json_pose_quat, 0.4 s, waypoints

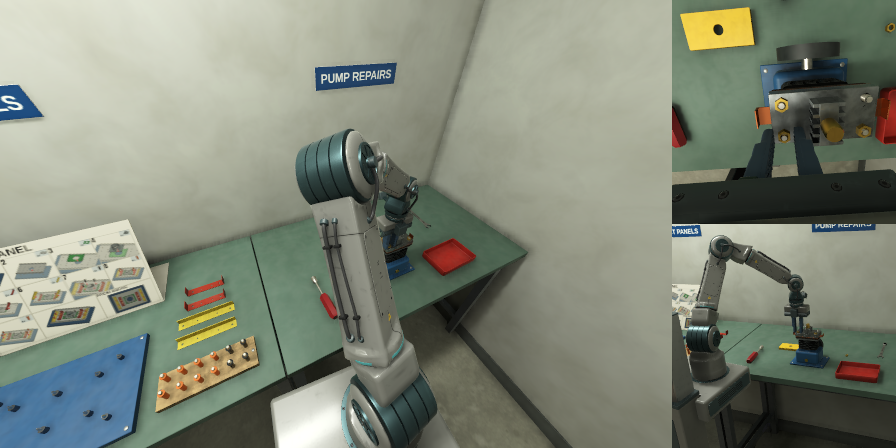R 441 -236 173, -1 0 -100, 10 -100 0, 21. Base. Head -20 41. Camera 3 121 726, 71 -26 -66, -35 -94 0
{"arm": {"position": [0.441, -0.236, 0.173], "rotation": [0.000, 0.999, 0.049, -0.005], "gripper": 0.021}, "base": [0.000, 0.000, 0.000], "head": [-0.354, 0.715]}

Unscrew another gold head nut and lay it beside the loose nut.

{"arm": {"position": [0.441, -0.236, 0.174], "rotation": [0.000, 0.998, 0.057, -0.005], "gripper": 0.000}, "base": [0.000, 0.000, 0.001]}
